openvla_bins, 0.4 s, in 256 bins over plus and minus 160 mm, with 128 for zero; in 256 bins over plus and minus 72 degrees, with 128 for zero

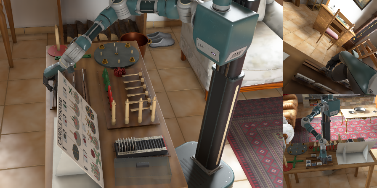R -421 -29 1740, -11 77 62, -98 0 -18, 2, tips 15 38 125, 23 55 125, 6 54 126, -10 40 66, -22 39 59. Base. Camera 1155, 5 -78 -63

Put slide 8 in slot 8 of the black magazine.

131 108 111 128 128 128 0 128 132 126 127 127 128 128 127 127 128 128 126 128 128 128 128 128 128
